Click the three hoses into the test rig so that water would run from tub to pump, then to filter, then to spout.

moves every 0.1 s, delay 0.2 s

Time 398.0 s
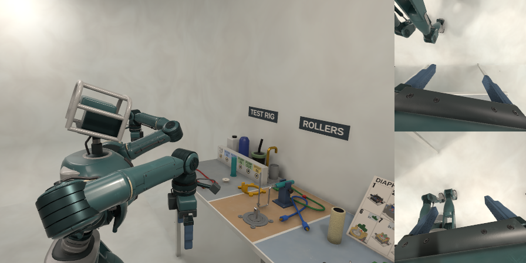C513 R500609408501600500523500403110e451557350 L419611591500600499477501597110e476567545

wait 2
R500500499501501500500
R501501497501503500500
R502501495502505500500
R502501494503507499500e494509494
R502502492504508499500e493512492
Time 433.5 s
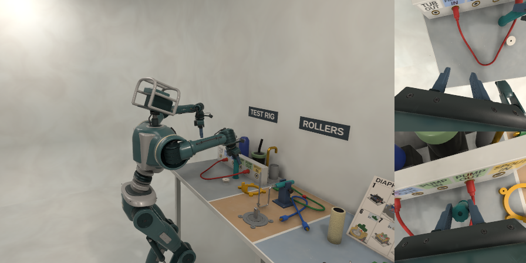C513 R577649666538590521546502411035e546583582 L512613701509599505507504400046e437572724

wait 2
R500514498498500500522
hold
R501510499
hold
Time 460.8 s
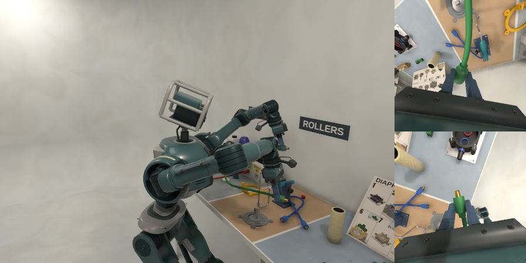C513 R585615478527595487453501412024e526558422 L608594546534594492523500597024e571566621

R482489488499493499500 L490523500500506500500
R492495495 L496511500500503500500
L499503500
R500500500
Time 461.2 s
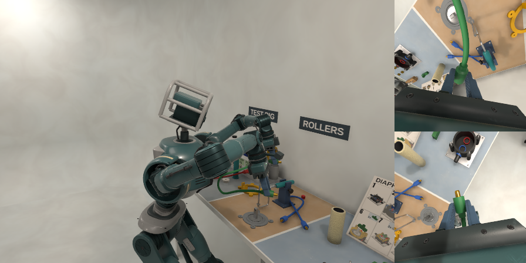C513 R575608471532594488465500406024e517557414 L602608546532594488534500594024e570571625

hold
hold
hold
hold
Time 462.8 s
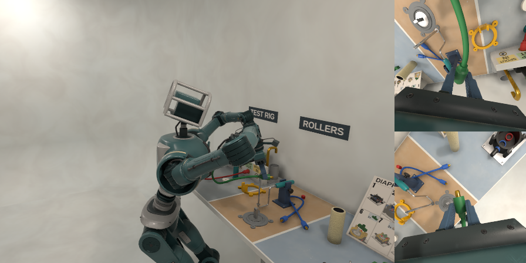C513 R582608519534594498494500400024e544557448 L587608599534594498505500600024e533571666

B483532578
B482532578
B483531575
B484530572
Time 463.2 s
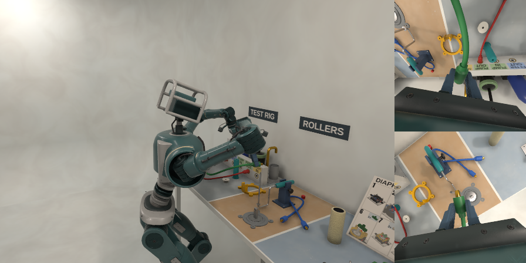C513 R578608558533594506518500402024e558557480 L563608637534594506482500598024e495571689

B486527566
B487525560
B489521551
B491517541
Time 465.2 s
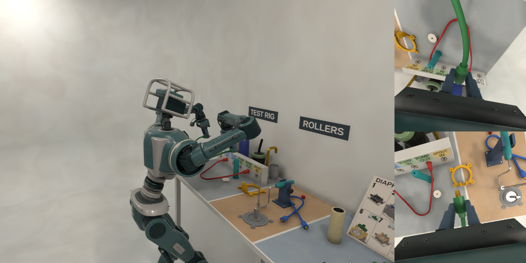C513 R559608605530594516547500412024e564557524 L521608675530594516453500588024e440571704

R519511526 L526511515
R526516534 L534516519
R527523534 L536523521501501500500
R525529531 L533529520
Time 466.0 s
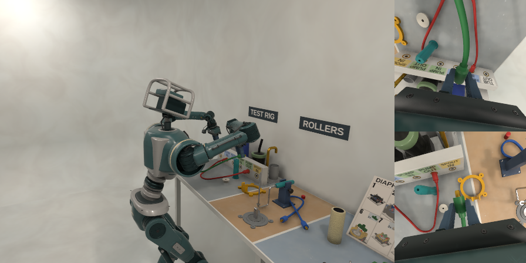C513 R576627626530594515547500412024e568568544 L543627688530594516453500588024e455576704

R515542514 L518543510
R515541513 L517541509
R513538511 L515537508
R512534509 L514533508
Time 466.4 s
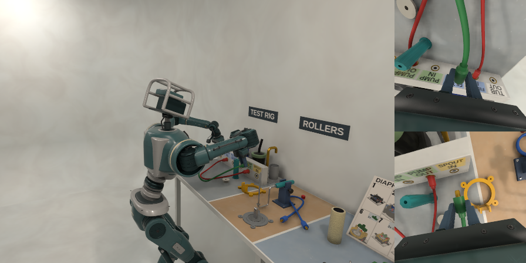C513 R583645633529594516546500411024e569578551 L551645693530594516453500588024e462582704

R511530507 L512530506
R510527505 L510527505
R507520504 L507520503
R504512502 L504512503
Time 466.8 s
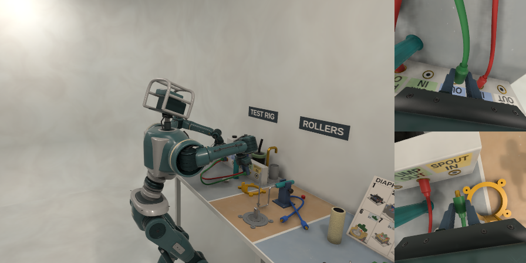C513 R588659636530594516546500411024e569587556 L556659696530594516453500588024e468588703

R502506501 L502506502
R501502500
hold
hold
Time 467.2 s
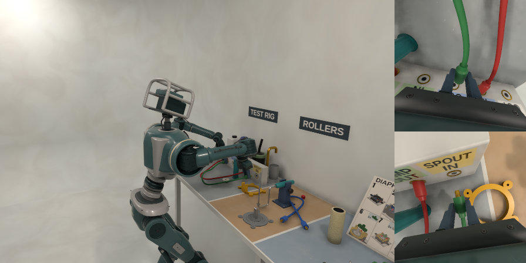C513 R589663637530594516546500411024e569589557 L558663696530594516453500588024e470590703

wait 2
R506501503 L507504502
R513502505 L514508504501501500500
R515503507 L517510505
R514502507 L516509505500501500500
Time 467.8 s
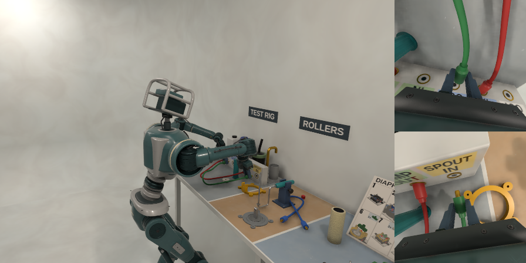C513 R593663638530594516546500411024e569590558 L562665697530594516454500589024e473591702

R510501505 L511505504
R507500504 L508501503
R507499503 L507499503
R509500504 L508500504
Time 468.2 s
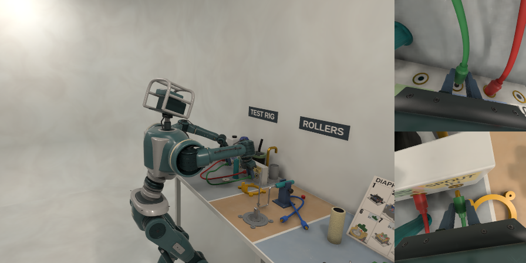C513 R596664640530594516546500411024e568592560 L566667699530594515454500589024e477593700

R510500505 L510500506
R510500506 L511500506
R514499507 L514499507501500499500
R516500508 L516499508
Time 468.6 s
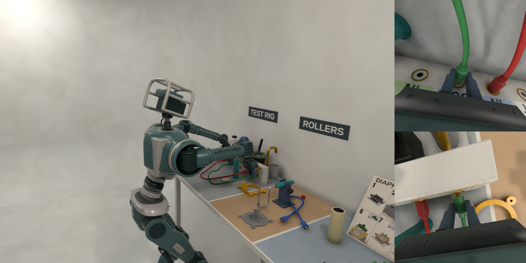C513 R600664642529595515546500411024e567594563 L569667701529594515454500589024e481594698

R515499507 L514499508
R512499506 L511499506
hold
hold
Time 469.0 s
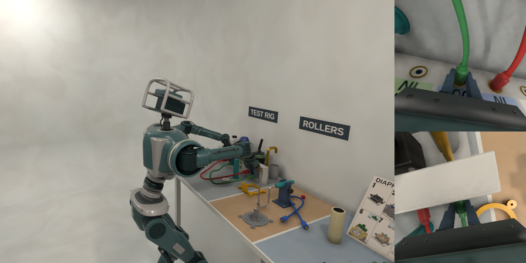C513 R601664643528595514546500411024e565595566 L571667702528595515454500589024e483595697

R506499503 L506499504
R502499501 L502499501e494495503
R500499500 L499499500e496495503
R498499499 L498499499e497495502
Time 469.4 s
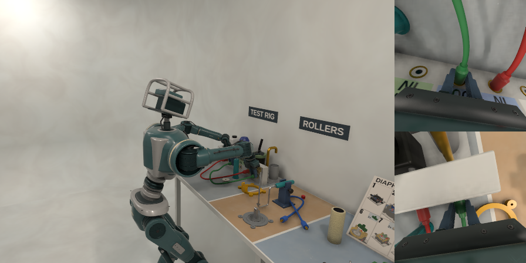C513 R601664643529595515546500411024e566595565 L571667702529595515454500589024e482594697

Le496499502
hold
hold
hold
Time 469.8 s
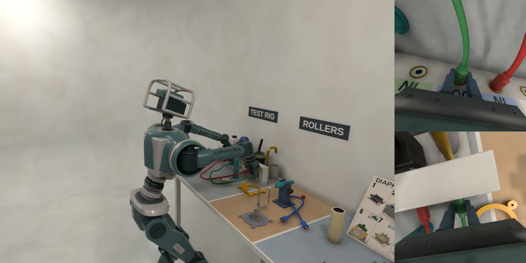C513 R601664643530594516546500411024e567594564 L571667702530594516454500589024e481594698

R499500499500500500522 L499499500500500500522
R500500500 L500499500
L501499500
L501500500
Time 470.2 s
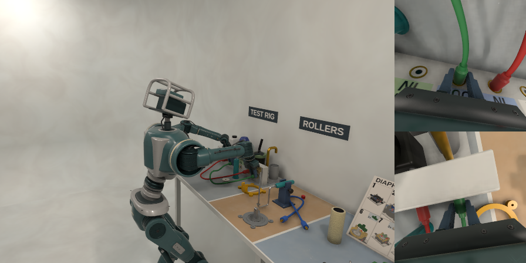C513 R601664643530594516546500411034e567594564 L571667702531594516454500589038e481594698

R499496499 L498496500
R497489498 L496489498
R494480495500501500500 L493480496500498500500
R491473490500502501500 L489473493499496501500
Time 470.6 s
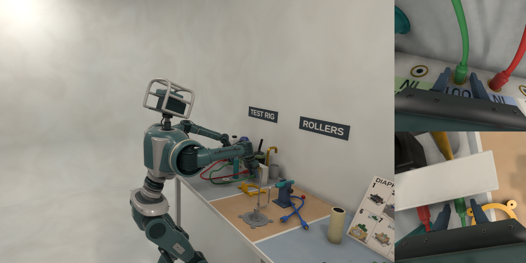C513 R601662642530594516546500411046e567593563 L570665701531594516454500589046e481593698

R489466482500504500500 L484466488498492504500
R487462473500506500500 L480461482496487506500
R486460464500509500500e504467466 L476458477494481508500e495474498
R485459458499510500500 L473457474492477509500e496473496
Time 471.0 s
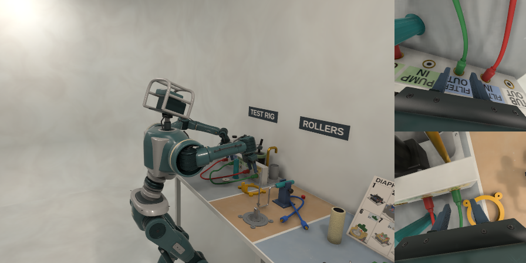C513 R596648635531594515541501409046e570583554 L564651696524596516444500583046e477585699

R485459456499511500500 L472456471491476509500
R485459456500511501500 L472456471491476508500
R485458456499511501500 L473456471490476507500
R485458457499511501500 L473457471489476507500
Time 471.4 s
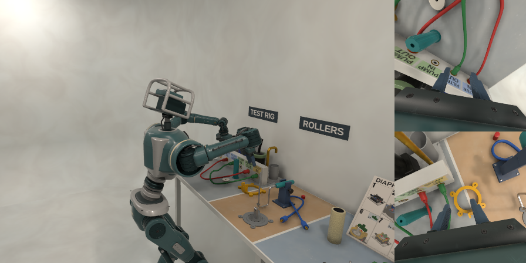C513 R590630617533594510527501404046e570570537 L552632685508599510419500559046e474575698

R485460459499511500500 L475458472489477506500
R487464461499510500500e489481469 L477461473489479505500
R490472470499508500500 L483470479491484503500
R493482481499505501500 L489481487494489502500
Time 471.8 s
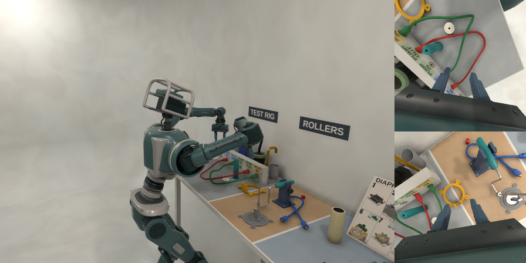C513 R584613599534594505512501401046e566561521 L541614673499600496404500529046e470568697

R497492491 L495491494497494501500
R500498497500501500500
hold
L500500500
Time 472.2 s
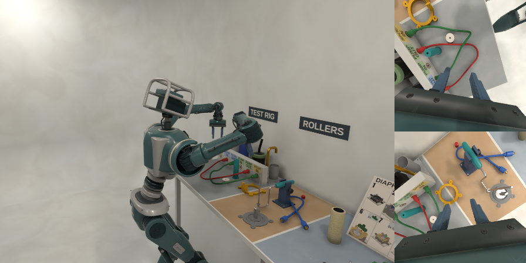C513 R582608593534594503507500400046e564559517 L539608669498600491402500518046e468566697

hold
B501497496
B502493489
B504488482
B506483475
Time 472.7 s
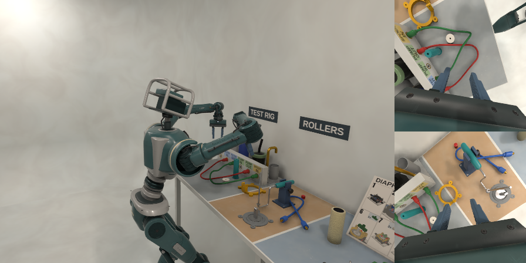C513 R583608591534594502506500400046e565559515 L541608667498600491402500520046e471566696

B507478468
B508474461
R500500499 B508471456
B509468452
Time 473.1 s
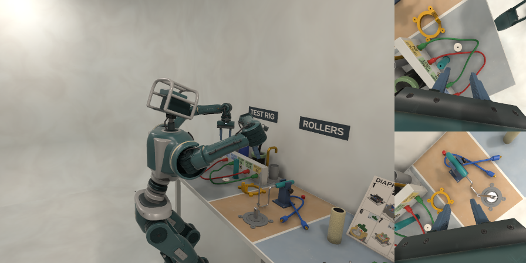C513 R591608572534594499496500400046e565559498 L556608652497600491404500529046e489566688

B510466449
B511464446
B511462444
B511462444
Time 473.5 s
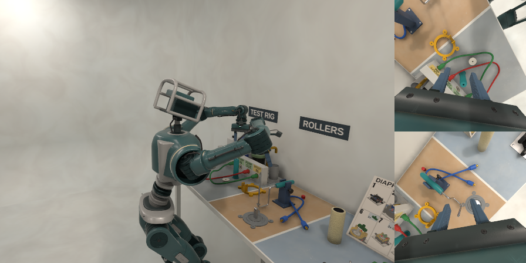C513 R600608541533594494481500402046e563559472 L577608625496600491410500543046e517566671

B510463445
B510464446
B510466448
B509468452
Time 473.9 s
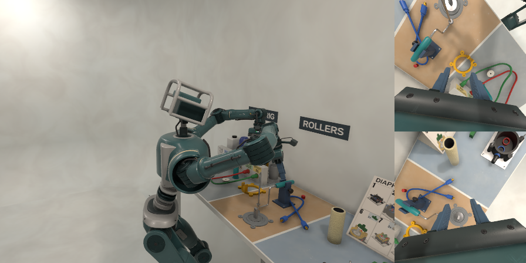C513 R603608505532594489465500406046e555559443 L595608592494600492419500558046e543566647

B508471457
B508475462
B507479467
B506483474
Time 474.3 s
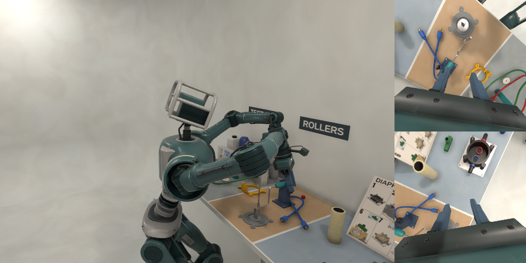C513 R602608476530594485453501412046e546559422 L606608564494600493427500568046e562566625

B504488482
B502493489
hold
hold
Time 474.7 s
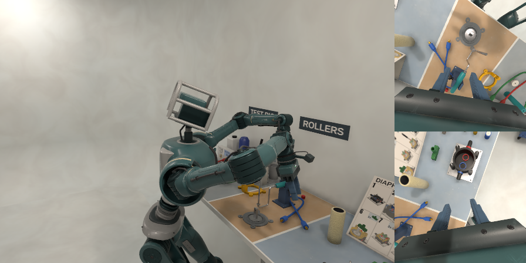C513 R600608464529594483448501415046e541559413 L609608551493600494431500573046e569566615

hold
hold
hold
R500504496500502500500 L504508497499497501500
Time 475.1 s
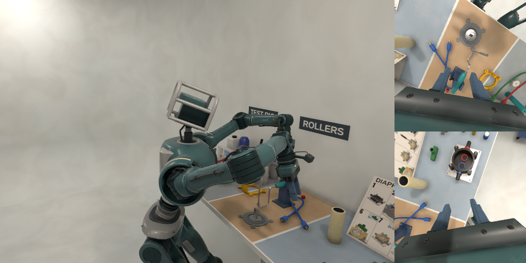C513 R600608464529594483448500415046e541559413 L609608551493600493431500573046e569566615

R500509491500503500500 L509518493497492503500
R500517483500506500500 L515531486495487505500
R499523476500508500500 L521541481493482506500
R499526473500510500500 L524548479491479505500
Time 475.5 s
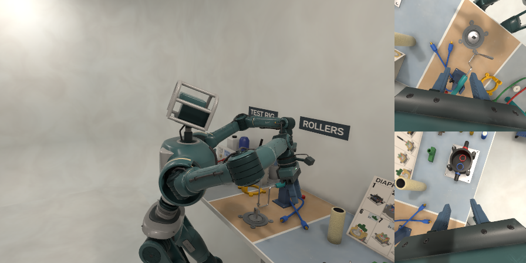C513 R600612460528594481443500418046e540561410 L613616548490599488424500565046e572570613

R499527472500511500500 L526551478490477505500
R499527472500510500500 L527552477489477505500e511525490
R499527471500510500500 L528552477489478504500e510527489
R498526472500510500500 L528550478489478502500
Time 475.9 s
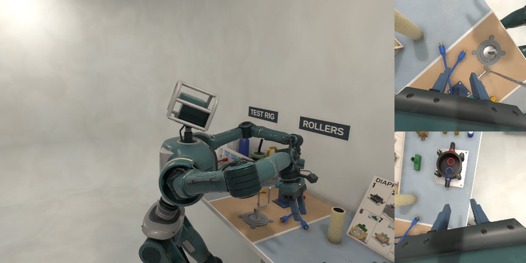C513 R600624448525594477431501427046e537568404 L623637538488595471407500537046e578581609

R499523476500509500500 L525545480490480501500
R499518482499507500500 L520534485492484500500
R499511487499505500500 L513521490495490499500
R499506494500502500500e497499498 L507510495497495499500
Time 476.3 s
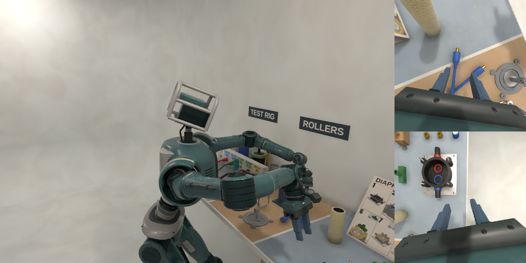C513 R600634437521594474422500437046e535573400 L634656530496590456400500509046e581593604

R500502498
hold
L500500500
hold
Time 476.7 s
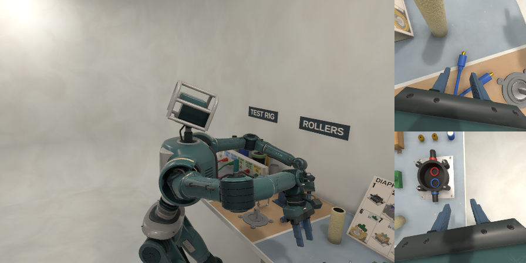C513 R600635436521594473421500439046e534573400 L636659529499588453400501504046e581595604

hold
L499507495
L499516490
L498525484
L499528481
L498527483
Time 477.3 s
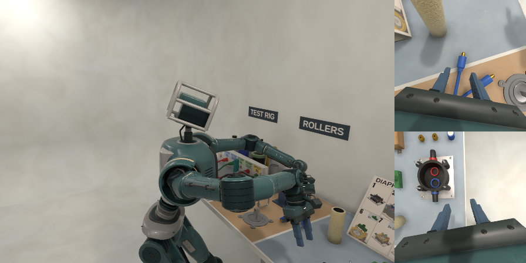C513 R600635436521594473421500438046e534573400 L635663526498588453400501504046e582598601

L499522487
L500515491
L500509495
L500505498
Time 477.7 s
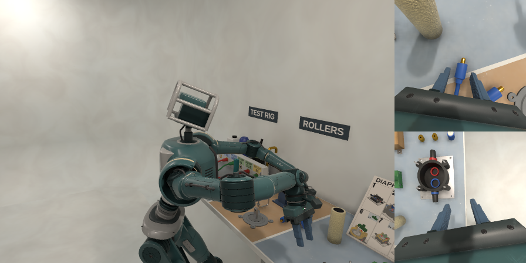C513 R600635436521594473421500438046e534573400 L635675519498588453400500504046e584603595

hold
hold
L500500500500500500460
L500500500500500500460
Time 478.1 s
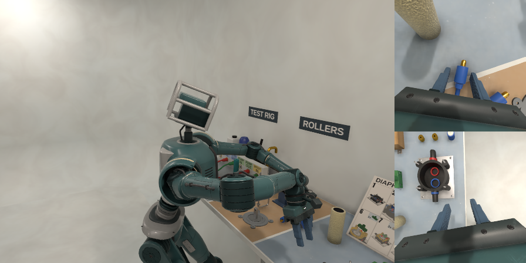C513 R600635436521594473421500438046e534573400 L635676518498588453400500504047e584604594

L500500500500500500460
L500500500500500500467
hold
hold
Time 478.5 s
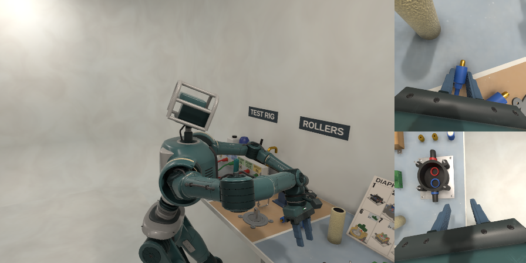C513 R600635436521594473421500438046e534573400 L635676518498588453400500504025e584604594

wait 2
L500494500
L500487500
L501476499
L502467499
L504457498e501476502
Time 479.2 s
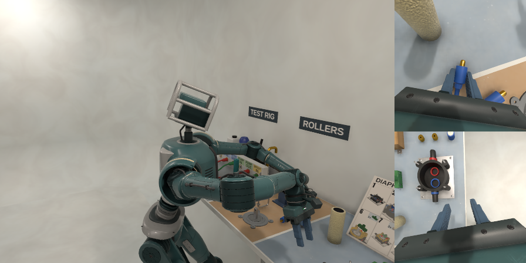C513 R600635436521594473421500438046e534573400 L635671518498588453400500504024e584601595

L505452498500499500500e501475499
L506448497e500474497
L507448497500499501500e500477494
L507446496498499501500e499477494
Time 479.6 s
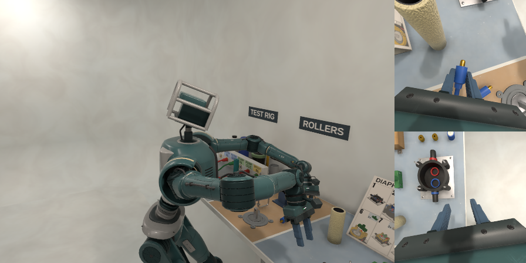C513 R600635436521594473421500438046e534573400 L637653517499588453400501503024e584591595

L505446495497497500500
L503446494496495500500
L502446494494494500500
L502446494493493500500
